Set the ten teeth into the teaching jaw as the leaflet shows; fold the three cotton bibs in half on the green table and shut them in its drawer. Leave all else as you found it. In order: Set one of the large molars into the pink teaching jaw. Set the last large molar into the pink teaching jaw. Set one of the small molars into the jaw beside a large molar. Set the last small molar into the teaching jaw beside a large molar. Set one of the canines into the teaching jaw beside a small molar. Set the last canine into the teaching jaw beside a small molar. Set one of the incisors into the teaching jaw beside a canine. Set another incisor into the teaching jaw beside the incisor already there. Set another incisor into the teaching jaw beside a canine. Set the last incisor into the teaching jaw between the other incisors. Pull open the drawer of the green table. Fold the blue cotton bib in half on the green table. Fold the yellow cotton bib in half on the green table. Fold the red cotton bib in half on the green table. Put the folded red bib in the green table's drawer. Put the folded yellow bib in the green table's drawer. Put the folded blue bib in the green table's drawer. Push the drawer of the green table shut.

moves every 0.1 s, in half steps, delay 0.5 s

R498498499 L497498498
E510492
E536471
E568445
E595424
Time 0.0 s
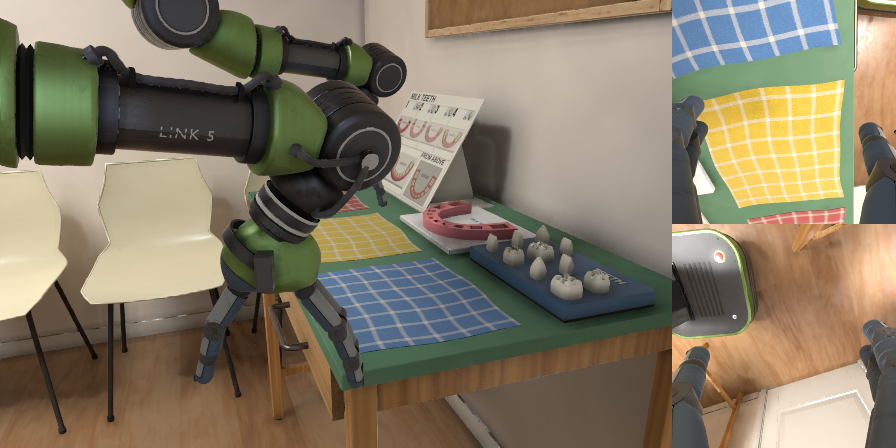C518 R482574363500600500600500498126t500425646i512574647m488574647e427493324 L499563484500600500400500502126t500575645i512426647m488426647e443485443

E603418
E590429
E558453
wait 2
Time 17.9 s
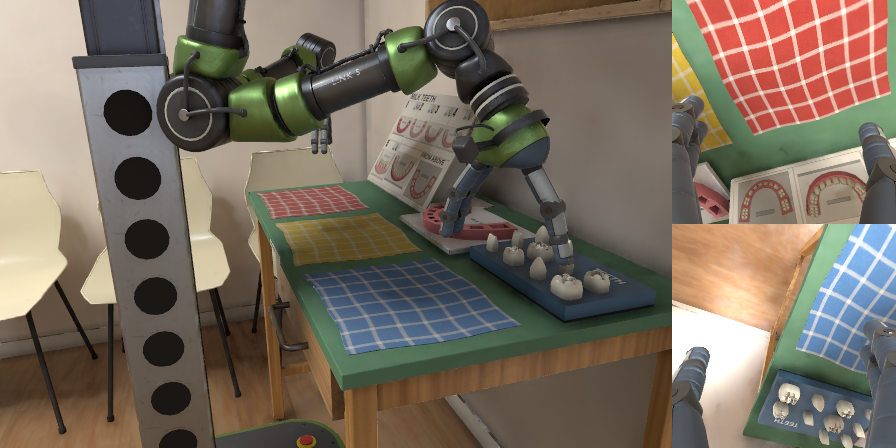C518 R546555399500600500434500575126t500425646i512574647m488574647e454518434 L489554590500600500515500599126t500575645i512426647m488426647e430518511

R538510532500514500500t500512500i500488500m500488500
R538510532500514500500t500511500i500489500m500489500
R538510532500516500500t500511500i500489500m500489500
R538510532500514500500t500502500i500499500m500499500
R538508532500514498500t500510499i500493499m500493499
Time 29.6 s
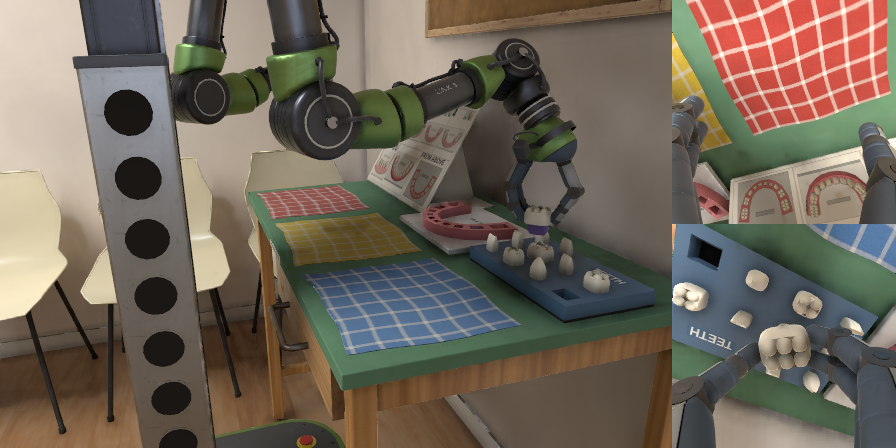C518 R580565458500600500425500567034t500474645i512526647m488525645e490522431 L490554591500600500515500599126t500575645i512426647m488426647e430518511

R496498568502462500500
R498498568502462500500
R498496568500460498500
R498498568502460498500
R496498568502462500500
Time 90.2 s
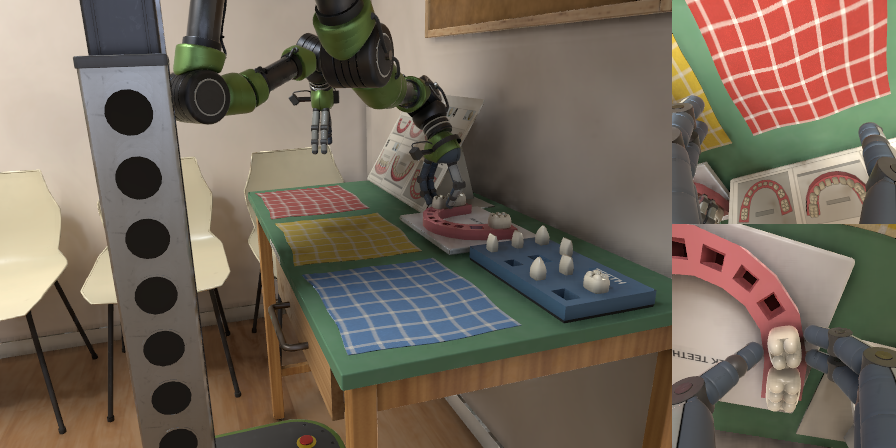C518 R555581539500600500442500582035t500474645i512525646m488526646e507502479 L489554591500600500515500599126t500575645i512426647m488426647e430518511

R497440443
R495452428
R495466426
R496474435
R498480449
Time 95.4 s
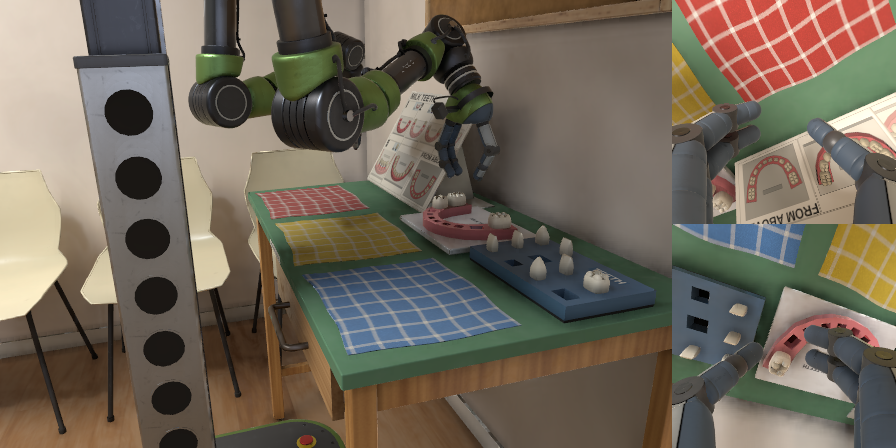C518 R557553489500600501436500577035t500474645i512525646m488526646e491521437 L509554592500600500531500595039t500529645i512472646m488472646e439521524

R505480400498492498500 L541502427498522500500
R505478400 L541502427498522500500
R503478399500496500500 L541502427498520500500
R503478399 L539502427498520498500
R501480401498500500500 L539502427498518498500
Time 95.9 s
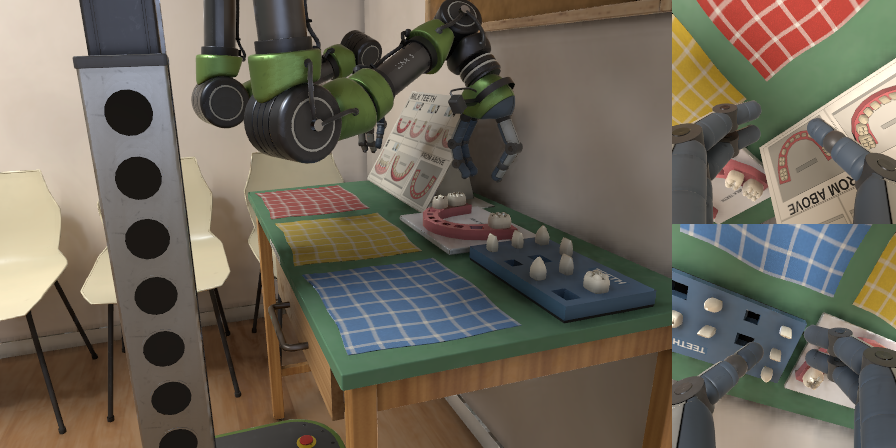C518 R558549464499600501431499572035t500474645i512525646m488526646e482522427 L522554578500600501547499588039t500529645i512472646m488472646e438521527

R501480401498504500500 L537502427496518497500
R499480401 L537502427497518495500
R501478399498504500500 L537502427495518495500
R501478401498504498500 L535504426495516495500
R501478401498504498500 L535504426494516497500
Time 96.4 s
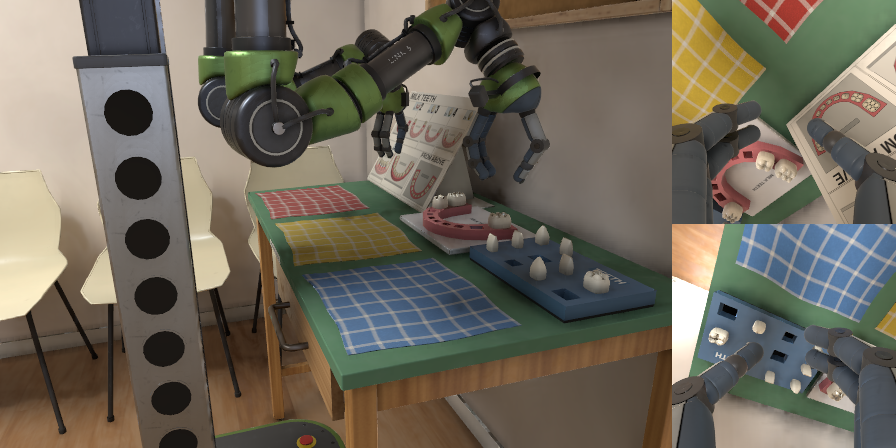C518 R560544442499600501428499569035t500474645i512525646m488526646e474522423 L531555562500600501561500580039t500529645i512472646m488472646e439522530

R499478401498504500500 L536504425497516495500
R499478399498504500500 L535502426497516495500
R499478399498504500500 L535502426495516495500
R501478401498504500500 L537502427494516497500
R501478401498504500500 L537504427494516497500
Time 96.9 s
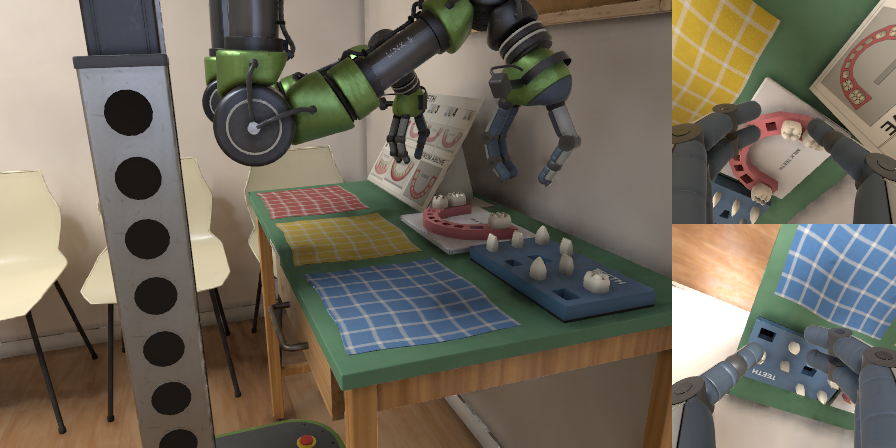C518 R560540420499600501430499571035t500474645i512525646m488526646e471522426 L540556546502600498571500571039t500529645i512472646m488472646e443522532

R500480407 L535504430496516497500
R500482417498504500500 L529502440496514497500
R498486433 L524500451496512497500
R497488451 L516500464496508497500
R497492469 L510500477496506497500
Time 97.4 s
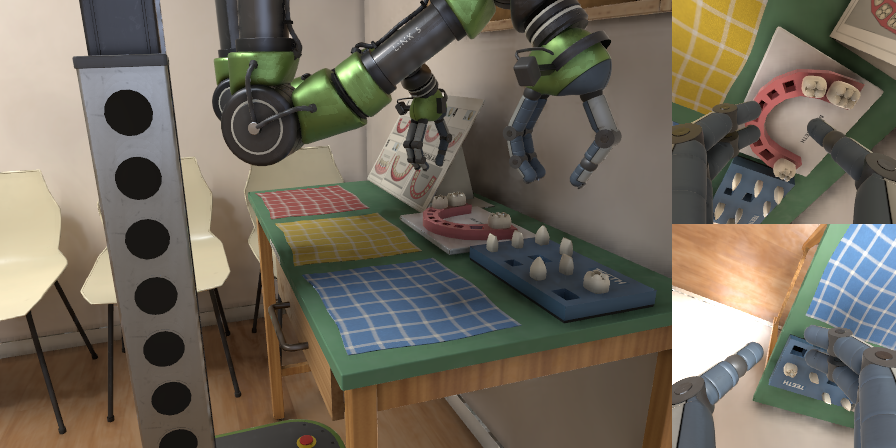C518 R561535398500600501432499573035t500474645i512525646m488526646e476522427 L548557529504600495579500561039t500529645i512472646m488472646e449522532

R498494486 L504500488
hold
hold
hold
hold
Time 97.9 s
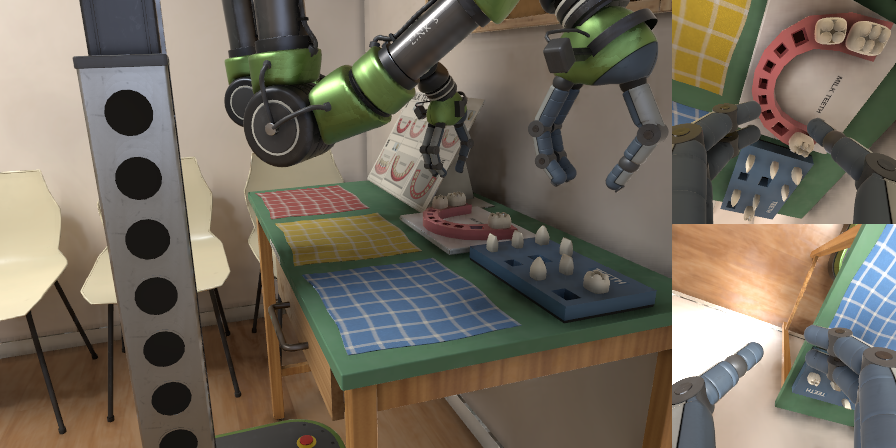C518 R561532381500600500434500575035t500474645i512525646m488526646e484522425 L555558517505600493584500554039t500529645i512472646m488472646e456522531

hold
R497500504 L497500504
hold
L497500504
R497498504
hold
R496498501
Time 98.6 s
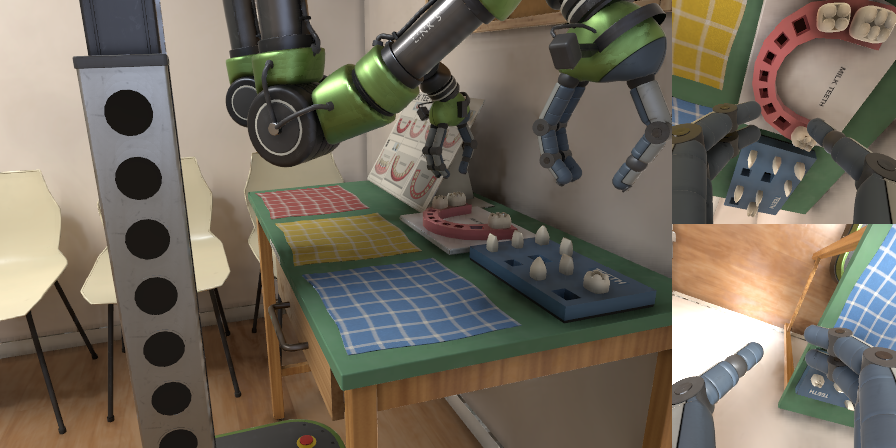C518 R562531378500600500434500575035t500474645i512525646m488526646e485522424 L556558515506599491585500552039t500529645i512472646m488472646e456522531

hold
L501496496
L504494484500502500500
L511490469500504500500
L519488454500506500500
L527482439500506500500
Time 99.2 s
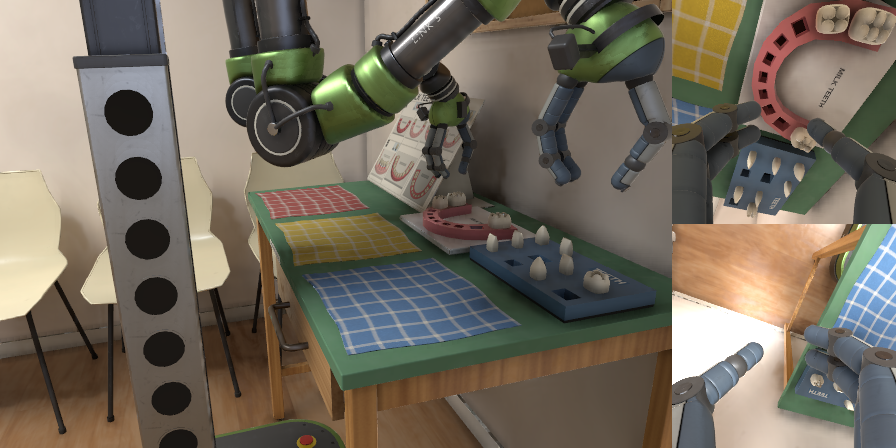C518 R562531379500600500434500575035t500474645i512525646m488526646e485522424 L556558515506599491585500552039t500529645i512472646m488472646e456522531

L534480422500508500500
L538476413500508500500
L540474407500510500500
L540474407500510500500
L540474407498510500500
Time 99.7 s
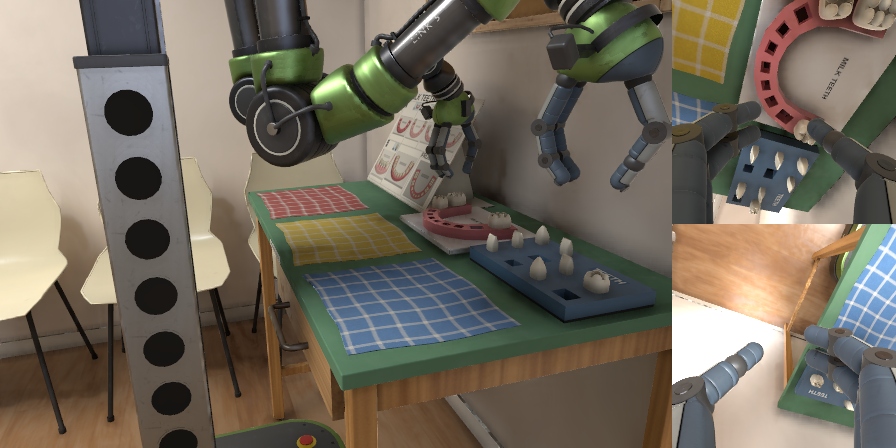C518 R561531379500600500434500575035t500474645i512525646m488526646e485522424 L557557512505599491586500551039t500529645i512472646m488472646e459522529

R498498502 L540474407498510500500
L540474407498510498500
L538476407500510498500
L538478407500510500500
L538480407498508500500
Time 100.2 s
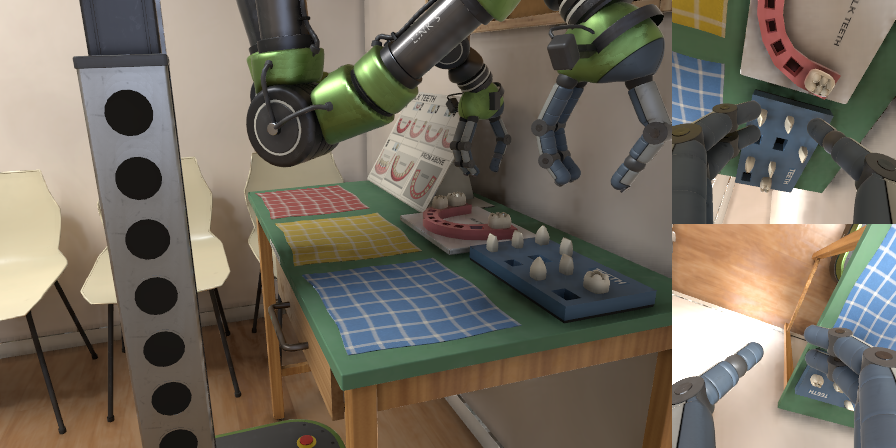C518 R561531379500600500434500575035t500474645i512525646m488526646e485522424 L566553494504600492589500545039t500529645i512472646m488472646e472519522

L537482404498508500500
L537484404498508500500
L535486404500508500500
L537486404498508498500
L537486404498508498500
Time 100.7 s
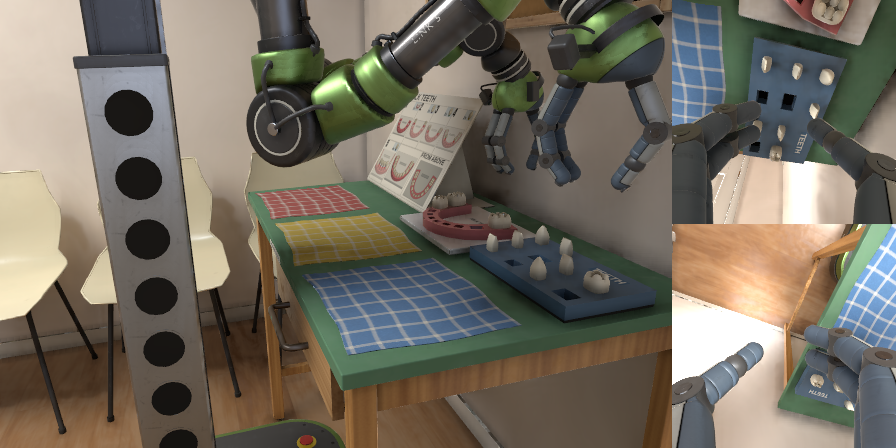C518 R561531379500600500434500575035t500474645i512525646m488526646e485522424 L576547471504600492593500538039t500529645i512472646m488472646e485513511

L534484410498508498500
L528486421
L522488437500504500500
L517492454498504500500
L511494469
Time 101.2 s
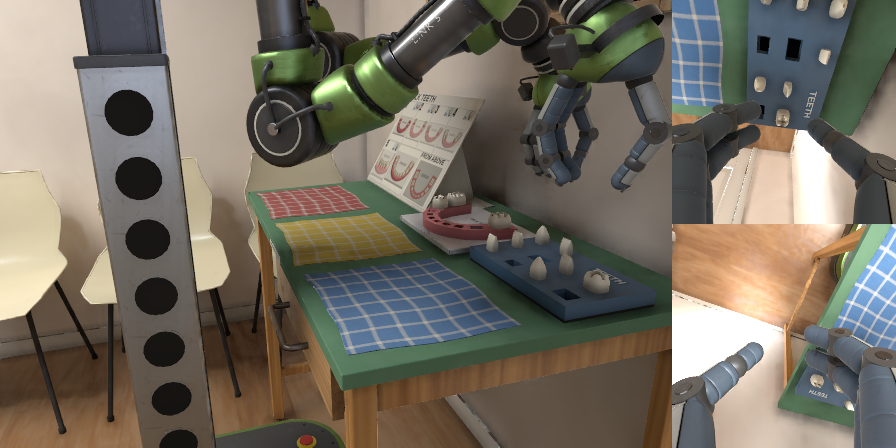C518 R561531379500600500434500575035t500474645i512525646m488526646e485522425 L584544451503600491595500532039t500529645i512472646m488472646e497502498

hold
L499496496
hold
hold
R498502502 L498502502
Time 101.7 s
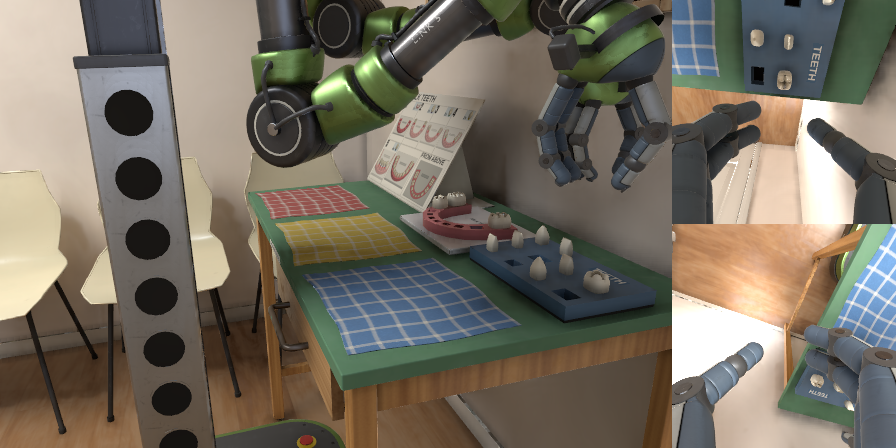C518 R561531379500600500434500575035t500474645i512525646m488526646e485522425 L591542433502600491596500528039t500529645i512472646m488472646e506489487

R498512502e502514498 L498512502e502510498
R498528502e502530498 L498526502e502526498
R498544502e502546498 L498544502e502542498
R498556502e498552502 L498556502e502548498
R498558500e498552502 L498560502e502548498
R498554502e498550500 L498554502e502548498
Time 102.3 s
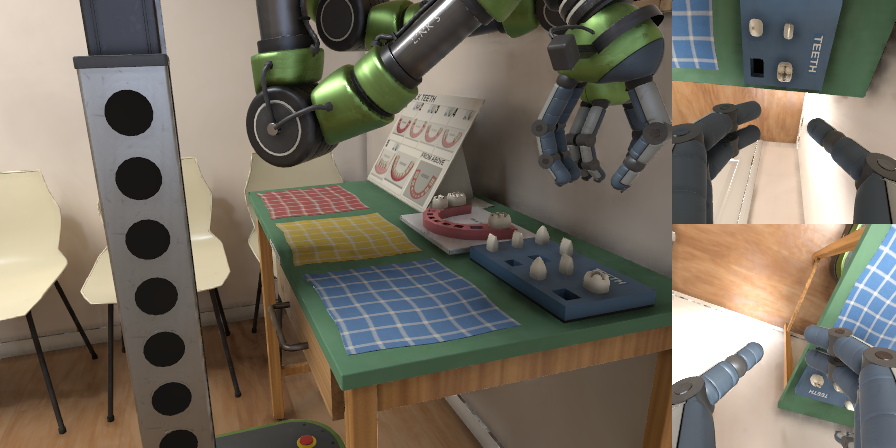C518 R561532379500600500434500575035t500474645i512525646m488526646e485522425 L592542430503599490596500527039t500529645i512472646m488472646e506487486

R498548502e502550500 L496548501e502546498
R498550502e500550500 L496548501e502546498
R496548501e502550498 L496546501e502546498
R496548501e502550498 L498548502e502546498
R498546502e502550498 L498546502e502548498
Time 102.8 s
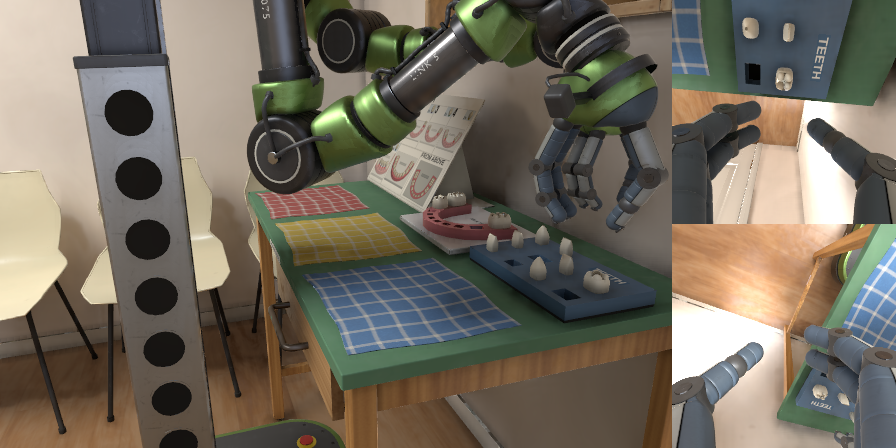C518 R561543379499600500434500575035t500474645i512525646m488526646e484531425 L592553430503599490596500527039t500529645i512472646m488472646e507496486

R498546500e504550499 L498546502e502546498
R498542500e507550497 L498542502e502546498
R498530502e511546496 L498530502e502544498
R498514502 L498514502
hold
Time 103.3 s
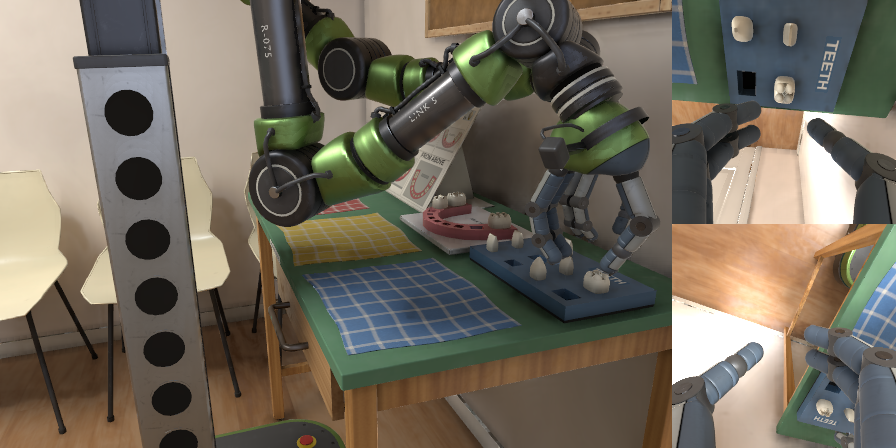C518 R561554379500600500434500575035t500474645i512525646m488526646e484542425 L592564430503599490596500527039t500529645i512472646m488472646e506507486

hold
hold
hold
L498500502
L498504502
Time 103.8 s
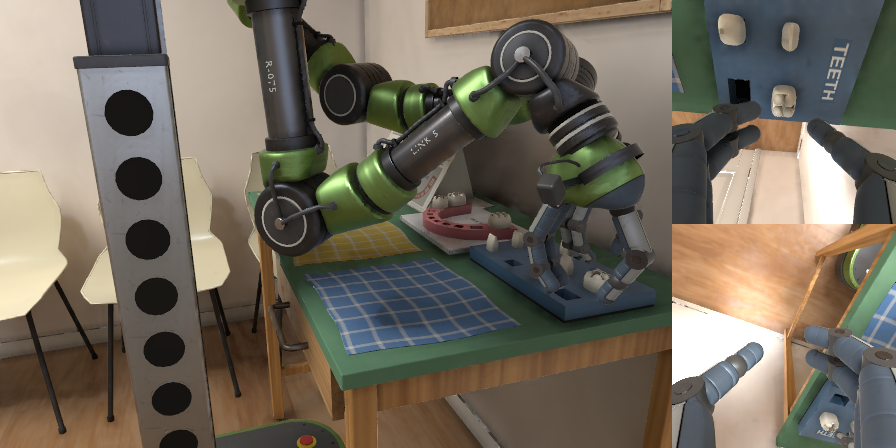C518 R561561379500600500434500575035t500474645i512525646m488526646e485552424 L592571430503599490596500527039t500529645i512472646m488472646e507517486

L498506502
L498512502
L498516502
L498522502
L498528502
L498530502
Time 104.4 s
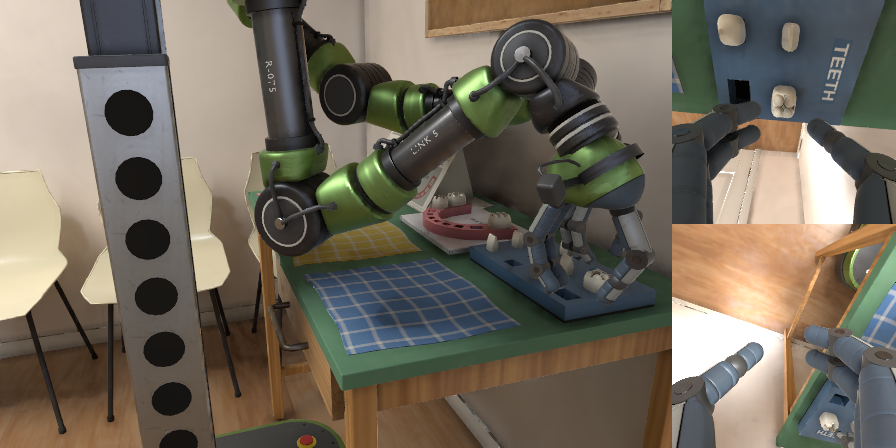C518 R561561379500600500434500575035t500474645i512525646m488526646e485552424 L592572430503599490596500527039t500529645i512472646m488472646e506517486

L498530502
L498526500
L496522499
L498516500
L498512502
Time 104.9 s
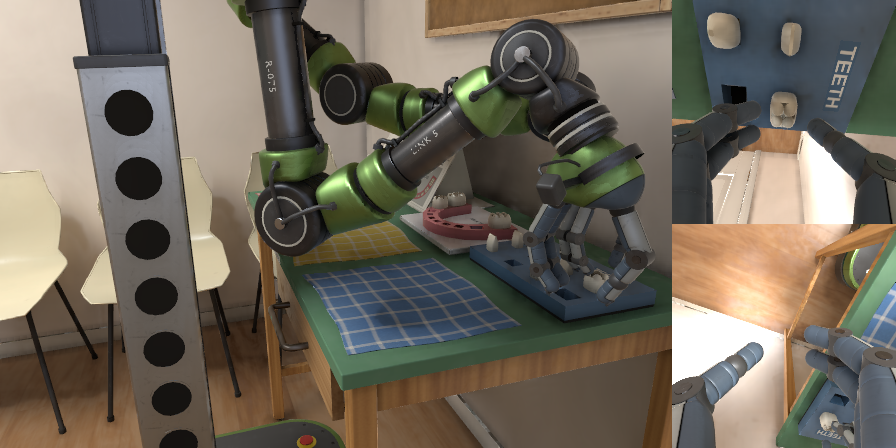C518 R561561379500600500434500575035t500474645i512525646m488526646e485552424 L592577430502599490596500527039t500529645i512472646m488472646e507517486

hold
hold
hold
Lt500496500i500504500m500504500
Lt500495500i500505500m500505500
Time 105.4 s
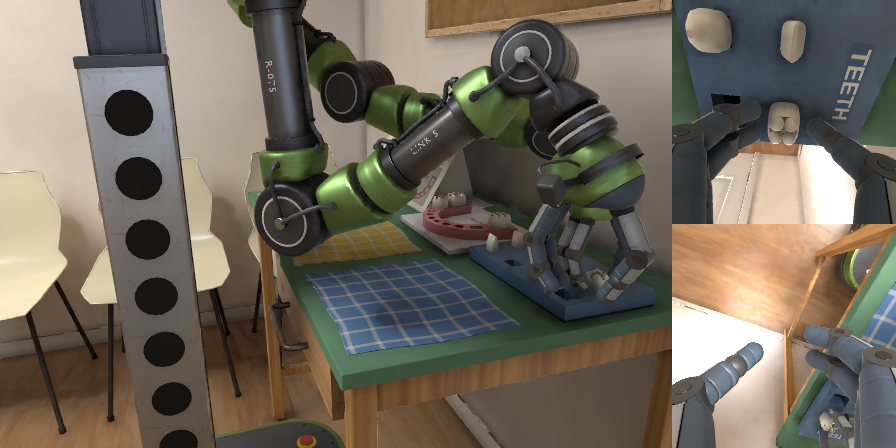C518 R561561379500600500434500575035t500474645i512525646m488526646e485552424 L592582430503599490596500527039t500529645i512472646m488472646e507516485

Lt500495500
Lt500495500i500500499m500505500
L498500502t500495500i500499500m500505500
Lt500495500m500505500
Lt500495500m500505500
Lt500499500m500501500
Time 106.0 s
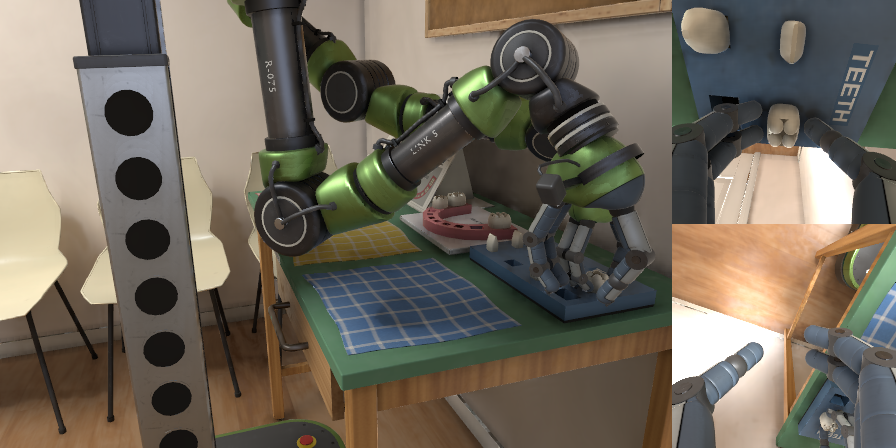C518 R561561379500600500434500575035t500474645i512525646m488526646e485552424 L592583430502599490596500527034t500525645i512473647m488476646e507516485

Lt500492497i500507499m500506498
Lt500484493i500513496m500512495
Lt500479490i500518495m500517493
Lm500518493
Lt500481492m500520493
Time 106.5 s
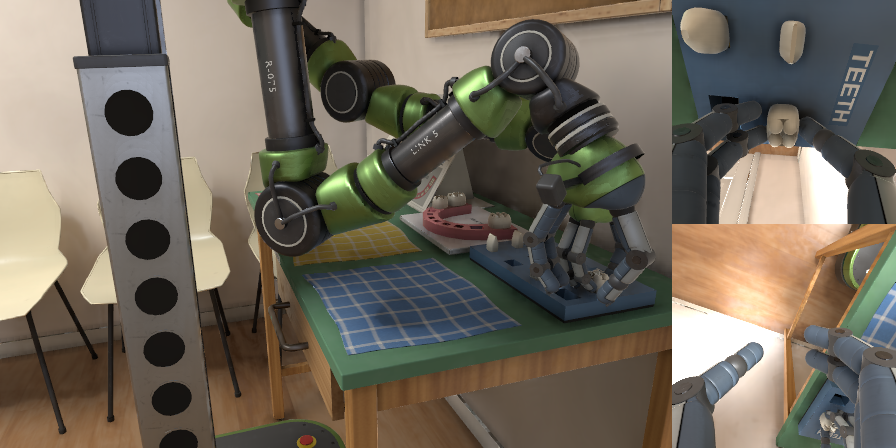C518 R561561379500600500434500575035t500474645i512525646m488526646e485552424 L592583430503599490596500527026t500520646i512473647m488480647e507516485

hold
hold
L498494502m500520492
L498490502
L498486502
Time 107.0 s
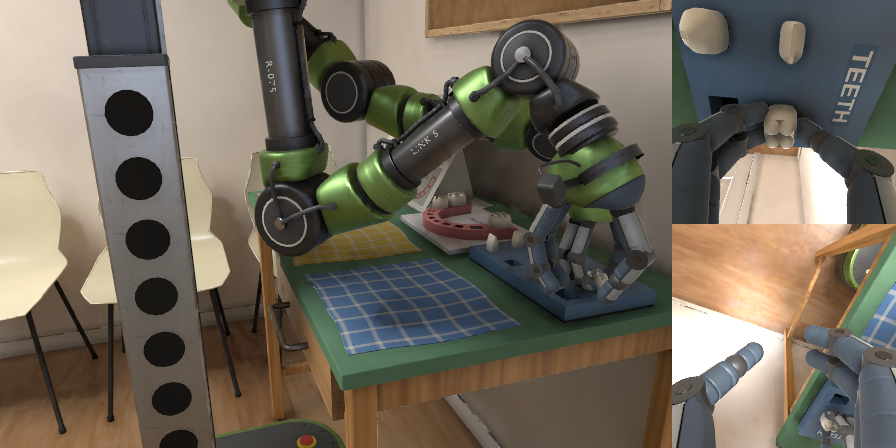C518 R561561379500600500434500575035t500474645i512525646m488526646e485552424 L592583430503599490596500527019t500516644i512479645m488481646e507516485

L498482502
L498476502
L498472500
L498472500
L498476502
L498482502
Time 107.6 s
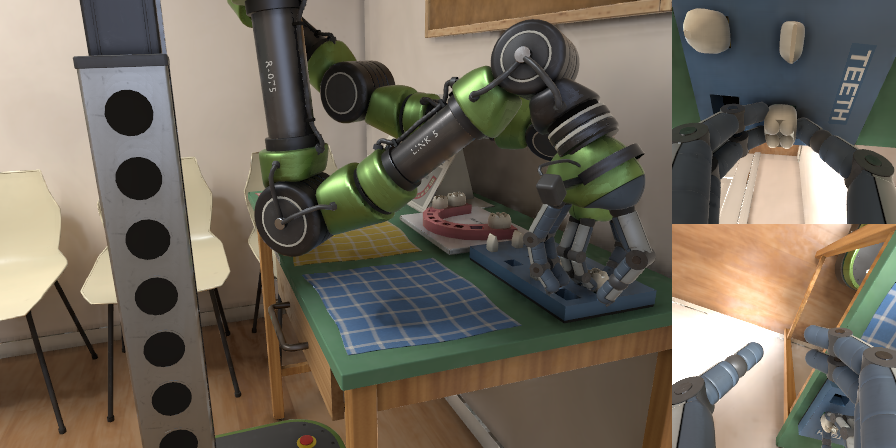C518 R561561379500600500434500575035t500474645i512525646m488526646e485552424 L592582430503599490596500527019t500516644i512479645m488481646e507516485

L498486502
hold
hold
hold
L498496502
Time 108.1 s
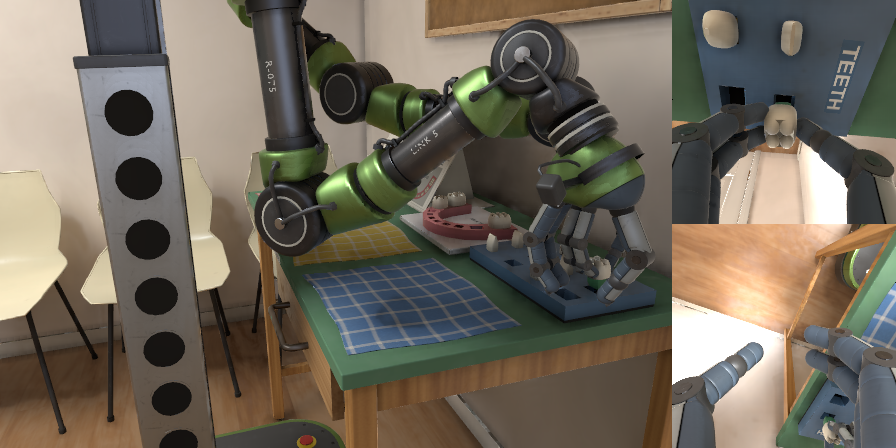C518 R561561379500600500434500575035t500474645i512525646m488526646e485552424 L592578430503599490596500527019t500516644i512479645m488481646e507517486

R498488502e502490498 L498488502e500488498
R498472502e502474498 L498470502e500470498
R498452502e504458499 L498452502e500454498
R498440502e507450497 L496440501e500448498
R498438502e507448497 L496438501e500446498
R498442502e505448497 L496442501t500482493m500521491e500446498
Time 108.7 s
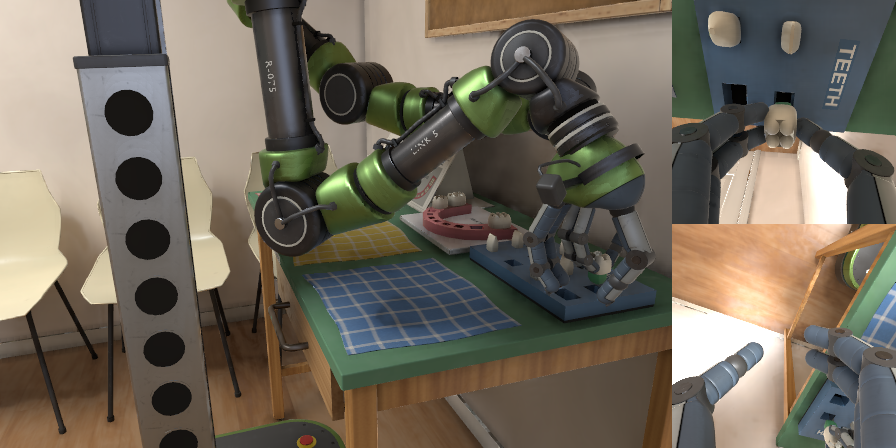C518 R561561379500600500434500575035t500474645i512525646m488526646e485552424 L592575430503599490596500527019t500516644i512479645m488481646e507517486

R498456502e498448502 L498456502e503444496
Re495464503 Le503460496
L498490502
hold
hold
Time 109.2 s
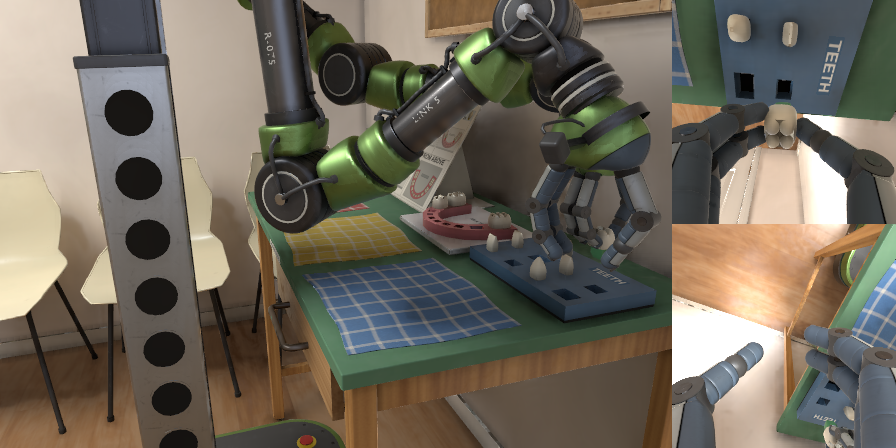C518 R561550379500600500434500575035t500474645i512525646m488526646e486544424 L592565430503599490596500527019t500516644i512479645m488481646e507509486

R498496500
hold
L497498504
L494498511500496498500
L491498521500490498500
L485500532500484500500
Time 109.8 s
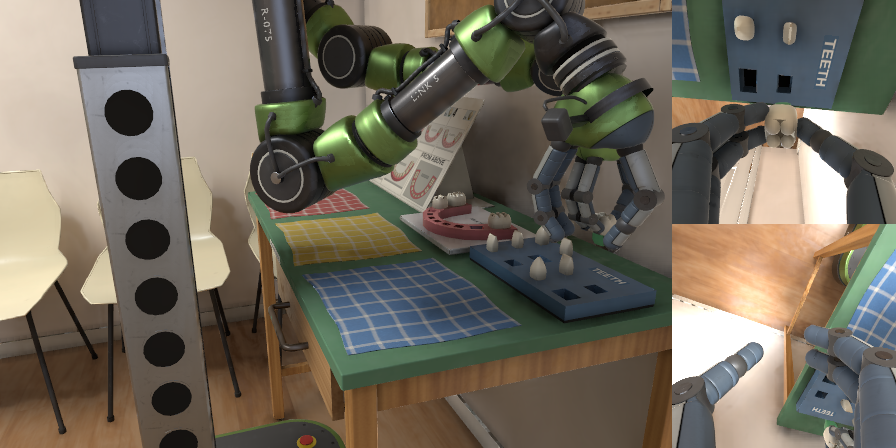C518 R561547379500600500434500575035t500474645i512525646m488526646e485537425 L592561430503599490596500527019t500517644i512480645m488481646e507502486

L481500544500478500500
L475502557500472500500
L471502568500466500500
L469504574500462500500
L468504576502462500500
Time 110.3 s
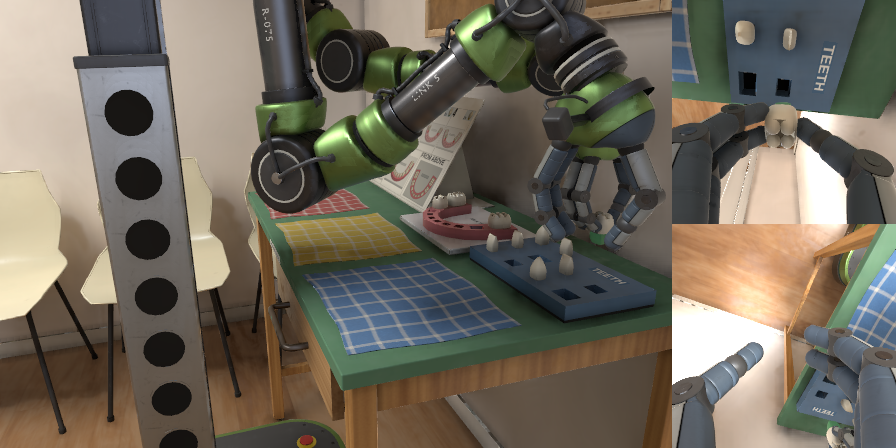C518 R561546378500600500434500575035t500474645i512525646m488526646e485537424 L592561432504599490595499530019t500517644i512480645m488481646e506503487

L468504576502462500500
L468504576502462500500
L470504576500460500500
L470504574500462500500
L470502576500462502500
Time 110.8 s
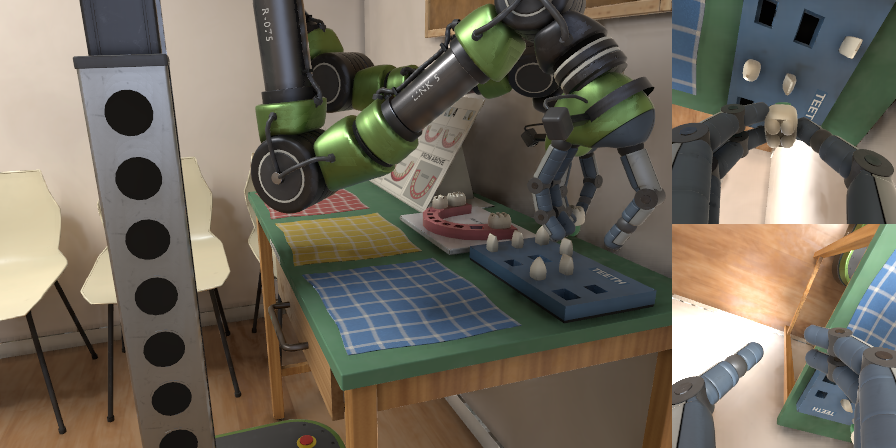C518 R561546379500600500434500575035t500474645i512525646m488526646e485537424 L586561445506599491585500552019t500517644i512480645m488481646e500512493

L469502574502462502500
L468504576502462500500
L469504574502462500500
L468504576500462500500
L468506578500460500500
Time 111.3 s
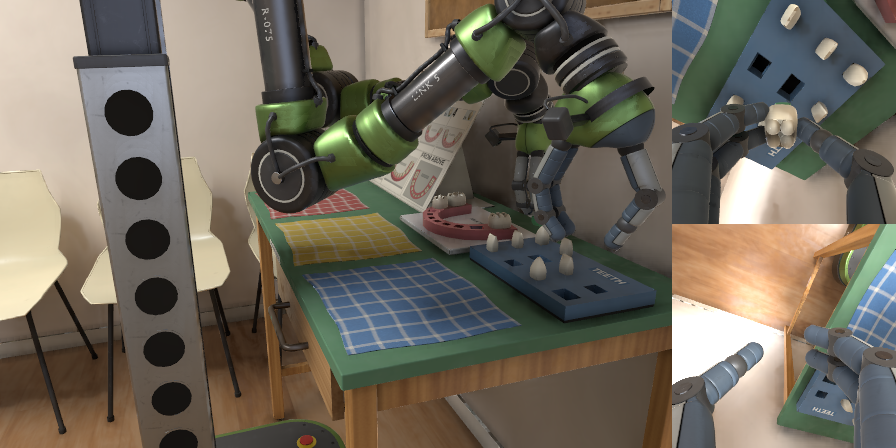C518 R561546378500600500434500575035t500474645i512525646m488526646e485537424 L580563462509599493567500575019t500517644i512480645m488481646e494520501

L467510582500462500500
L467512586500462500500
L470514580500468502500
L473514571502472502500
L479510556502480500500
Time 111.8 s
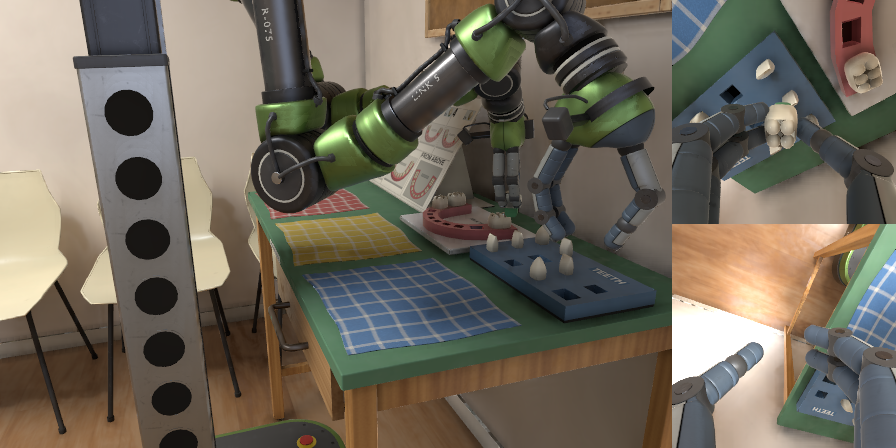C518 R561546378500600500434500575035t500474645i512525646m488526646e485537424 L574564479510599496542500591019t500517644i512480645m488481646e489525508

L482508542502486500500
L490504525500492500500
hold
hold
hold
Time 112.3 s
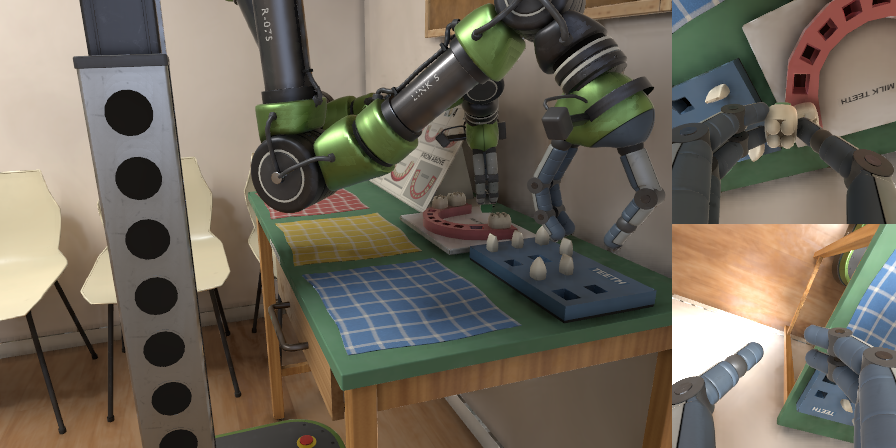C518 R561546379500600500434500575035t500474645i512525646m488526646e485537424 L568566495511599498519500598019t500517644i512480645m488481646e483530516

L496500499
L496502501500502500500
L496506501
L498510502500504500500
L498514502500506500500t500483493m500521491
L496516501
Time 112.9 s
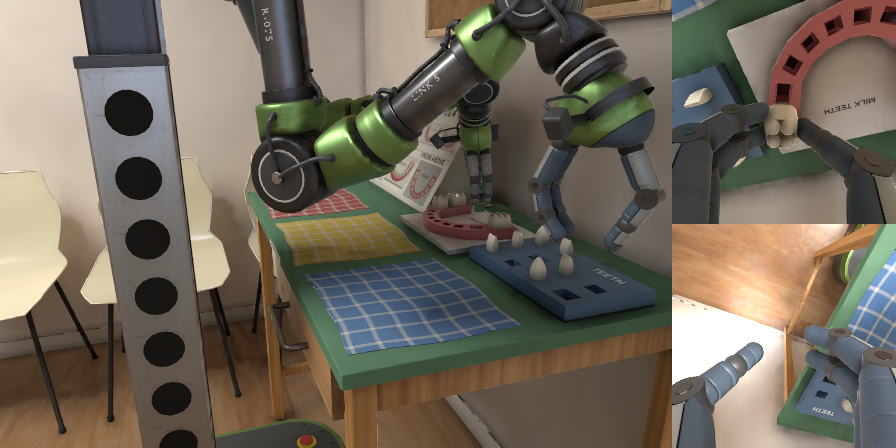C518 R561546378500600500434500575035t500474645i512525646m488526646e485537424 L566568500510599499513500599019t500517644i512480645m488481646e481531518

L496514501500506498500
L496512501
L496510501
L495506503498502500500
L498504502
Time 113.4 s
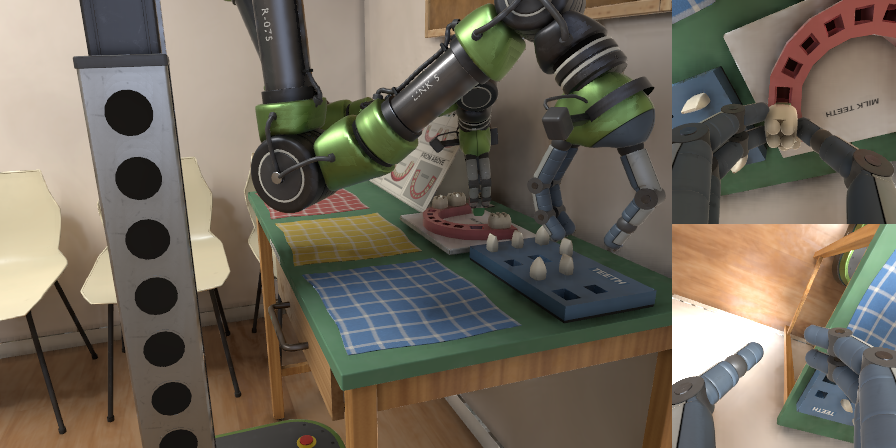C518 R561546378500600500434500575035t500474645i512525646m488526646e485537424 L566570500510599499515500599019t500517644i512480645m488481646e480531518

hold
hold
L498498502
hold
hold
